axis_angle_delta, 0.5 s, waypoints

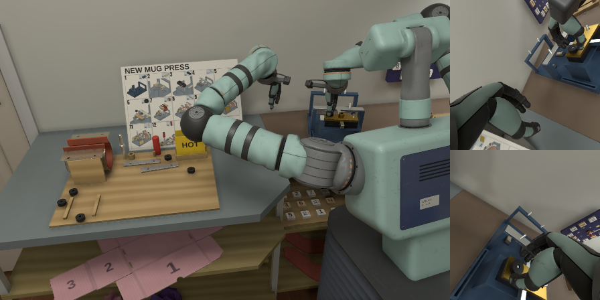R 484 -22 140, 0 0 -100, 77 -64 0, 34, tips 13 16 104, 17 63 106, 4 63 105. L 537 164 174, 0 0 -100, -77 64 0, 29, tips 13 -19 105, 18 -60 105, 3 -60 105. Base. Camera -450 615 688, 81 -23 -54, -29 -96 -3

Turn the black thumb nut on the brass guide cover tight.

right position: 0.1 0.0 0.3; rotation: 0.01 0.01 1.00 53.3; gripper: 3.3; thumb: -0.1 -0.1 0.0; index: 0.0 0.0 0.0; middle: 0.0 0.1 0.0
left position: 0.0 0.0 0.0; gripper: 2.9; thumb: -0.1 0.0 0.0; index: 0.0 0.0 0.0; middle: 0.0 0.1 0.0
base: 0.0 0.0 0.0
